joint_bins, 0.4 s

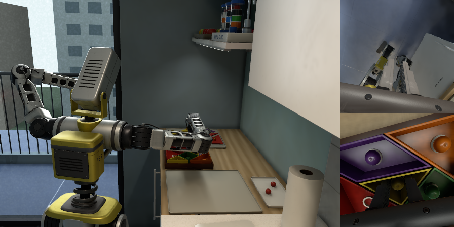R joints 66 55 -60 77 -110 97 -85, 505 -402 37, 1 -7 -100, -98 -21 1, 28. L joints -28 141 51 123 -48 76 -94, 321 159 220, 0 0 -100, 42 -91 0, 14. Torso joints 420. Base. Camera -997 -528 697, 95 17 -27, 19 -98 2

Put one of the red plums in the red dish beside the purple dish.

143 135 132 131 133 147 124 64 128 128 128 128 128 128 128 32 128 128 128 128
